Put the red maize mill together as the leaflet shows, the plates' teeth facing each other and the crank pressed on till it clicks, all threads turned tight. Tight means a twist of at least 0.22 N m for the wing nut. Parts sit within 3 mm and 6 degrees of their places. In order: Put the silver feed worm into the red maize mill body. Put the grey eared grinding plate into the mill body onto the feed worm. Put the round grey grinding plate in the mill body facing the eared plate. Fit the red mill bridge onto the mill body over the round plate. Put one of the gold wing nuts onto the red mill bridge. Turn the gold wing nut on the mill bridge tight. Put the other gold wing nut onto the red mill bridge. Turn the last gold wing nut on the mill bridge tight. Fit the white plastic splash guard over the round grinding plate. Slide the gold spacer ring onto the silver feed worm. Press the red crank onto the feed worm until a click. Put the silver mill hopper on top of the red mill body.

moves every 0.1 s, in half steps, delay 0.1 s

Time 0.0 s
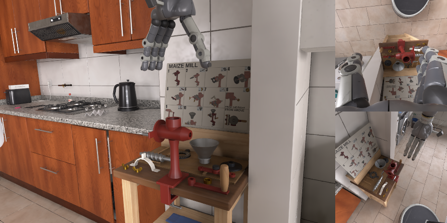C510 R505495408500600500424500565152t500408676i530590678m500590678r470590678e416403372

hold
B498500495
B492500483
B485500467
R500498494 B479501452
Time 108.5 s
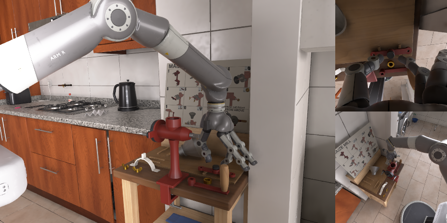C510 R539581446500600500573500432038t500468676i530622659m500530678r470625657e467469393

R500516500
R500512500
R500508500
R500504500
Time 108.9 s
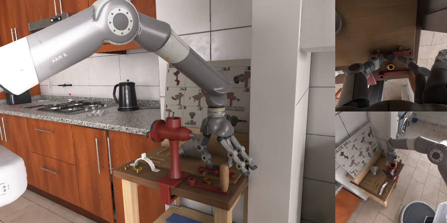C510 R539585446500600500573500432038t500468676i530622659m500530678r470625657e468471394

R500502500
Rt500504500i500502498m500496500
Rt500511500m500488500
Rt500511500
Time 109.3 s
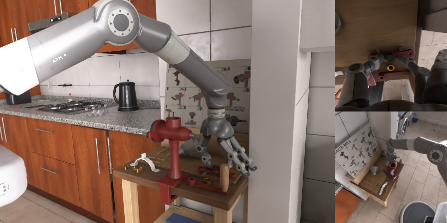C510 R539586446500600500573500432036t500469676i530622660m500528678r470625657e468471394

Rt500511500i500503497m500489500
Rt500506498i500502498m500490496r500498502
Rt500516493i500499501m500475488r500494505
Rt500526487i500496503m500460477r500493506
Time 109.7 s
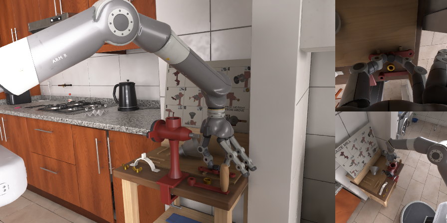C510 R539585446500600500573500432019t500477676i530621661m500519678r470624657e468471394

Rt500528486i500493505m500459476r500493506
Rt500529486i500492506m500457475r500492506
Ri500492506r500492506
Ri500492505r500492506
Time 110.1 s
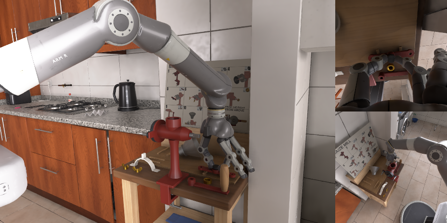C510 R539586446500600500573500432016t500479675i530614665m500518677r470617664e468471394

Ri500492505r500492505
hold
Ri500493504r500497502
R500492500r500495503
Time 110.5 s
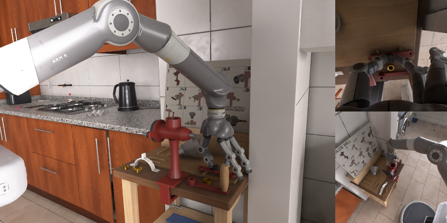C510 R539586446500600500573500432016t500479675i530605671m500518677r470606671e468471394

R498484499
R498476501498498499500i500497501r500497502
R496466505497496497500r500498501
R489456516494492492500i500497501
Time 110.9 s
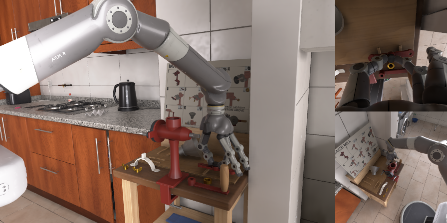C510 R539582446501600499574499432016t500479675i530599675m500518677r470603673e467470394

R483448524491486487500i500496501r500500499
R476442533488478484500r500499500
R472440534484476483500r500498501e455462527
R471442536482476483500i500499501r500495502e453466528
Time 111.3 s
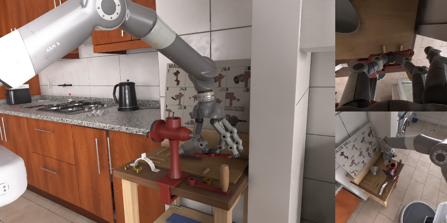C510 R535570452511599493581487443016t500479675i530595676m500518677r470601673e460462398

R470444533480474482500e450470532
R470444533478474481500e449472534
R468446533478476481500r500497501
R469448531478476483500
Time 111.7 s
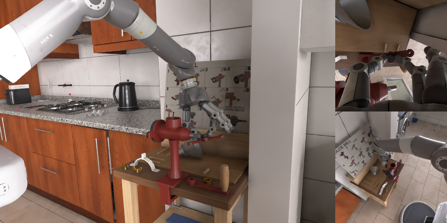C510 R529558459527595482587468462016t500479675i530594677m500518677r470596675e449455404

R467450530477476485500
R465450530475478485500
R463454527473480484500
R464456525473480484500
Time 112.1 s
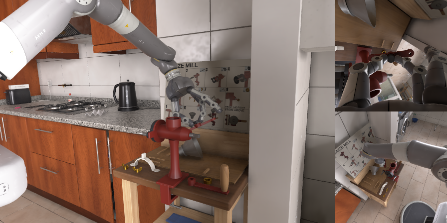C510 R522547465542586472587453485016t500479675i530594677m500518677r470595676e439450411

R464460525473480486500
R463464523472480488500
R463466521470480488500
R462470518470482488500
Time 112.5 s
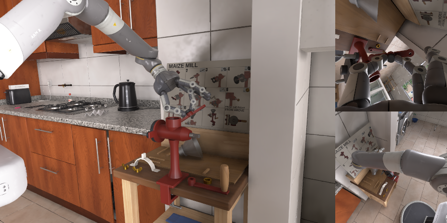C510 R514538471556575464582444510016t500479675i530594677m500518677r470594676e429449417

R462474516470484488500
R460478516468484489500
R459482514468486489500
R458488511468486489500
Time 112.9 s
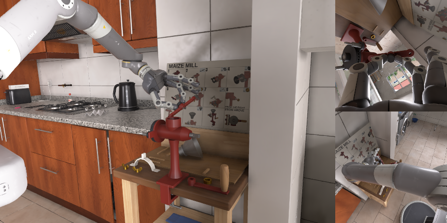C510 R507532474566562457575442531016t500479675i530594677m500518677r470594676e420450423

R458492509468486489500
R457496507465488490500
R453502504465490490500
R452512499465492490500e467526530
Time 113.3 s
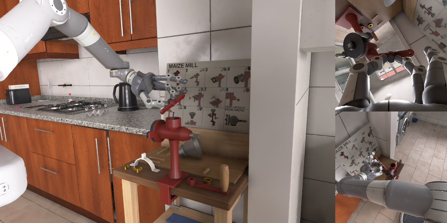C510 R497530476576543451565448555016t500479675i530594677m500518677r470594676e411453429

R451518497465492490500
R452530493465492490500
R449538490465494490500
R446550485465496492500
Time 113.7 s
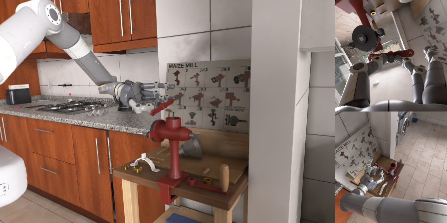C510 R486535475581524447558460571016t500479675i530594677m500518677r470594676e403458435

R445562481465496492500
R449568475467498493500
R454570473472500494500
R470556473481500495500
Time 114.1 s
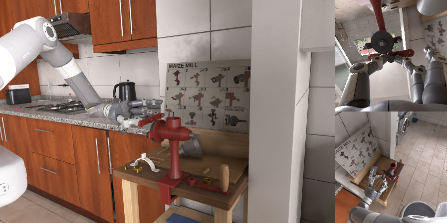C510 R474548470584506446554477581016t500479675i530594677m500518677r470594676e394469444

R487536478487500496500
R500516485
R506506493
R505500497
